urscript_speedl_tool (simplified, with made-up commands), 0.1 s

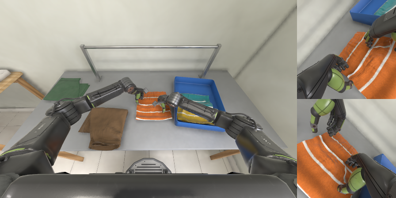R 95 623 413, -1 100 -4, -24 4 97, 72, tips 15 3 124, 21 91 126, 4 91 125, -13 92 122, -28 93 108. L -66 592 445, -1 98 -20, -35 -19 -92, 43, tips 14 -18 124, 21 -76 126, 4 -76 126, -13 -77 122, -28 -79 109. Base. Head 0 52. Camera 654, 0 79 61, 100 0 0

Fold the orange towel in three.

right: speedl(in_tool([0.002, -0.007, 0.003, 0.00, 0.00, 0.00]), a=5)
right: rq_move(62)
right: set_thumb([0.000, 0.000, 0.000])
right: set_index([0.000, 0.000, 0.000])
right: set_middle([0.000, 0.000, 0.000])
right: set_ring([0.000, 0.000, 0.000])
right: set_little([0.000, 0.000, 0.000])
left: speedl(in_tool([0.003, 0.002, -0.004, 0.05, -0.02, -0.01]), a=5)
left: rq_move(141)
left: set_thumb([0.000, 0.000, 0.000])
left: set_index([0.000, 0.000, 0.000])
left: set_middle([0.000, 0.000, 0.000])
left: set_ring([0.000, 0.000, 0.000])
left: set_little([0.000, 0.000, 0.000])
set_base([0.000, 0.000, 0.00])
set_head([0.00, 0.00])
